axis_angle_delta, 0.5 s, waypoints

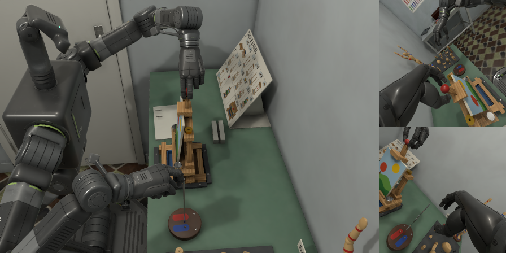R 372 -314 310, 38 18 -91, 82 38 42, 46, tips 15 16 124, 24 77 125, 6 77 125, -10 40 66, -21 39 59. L 439 2 384, 2 0 -100, -1 100 0, 31, tips 15 -23 124, 24 -70 126, 6 -69 125, -10 -41 62, -21 -39 58. Base. Camera 409 -800 1021, 3 71 -71, 100 -5 0

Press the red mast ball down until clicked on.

right position: 0.0 0.0 0.0; rotation: -0.68 -0.73 0.00 0.1; gripper: 4.6; index: 0.0 0.0 0.0; middle: 0.0 0.0 0.0; ring: 0.0 0.0 -0.1; little: 0.0 0.0 0.0
left position: -0.2 0.4 2.3; rotation: 0.20 0.31 0.93 0.6; gripper: 3.2; thumb: 0.0 0.1 0.0; index: 0.0 0.0 0.0; middle: 0.0 0.0 0.0; ring: 0.0 0.0 0.3; little: 0.1 0.0 0.1
base: 0.0 0.0 0.0
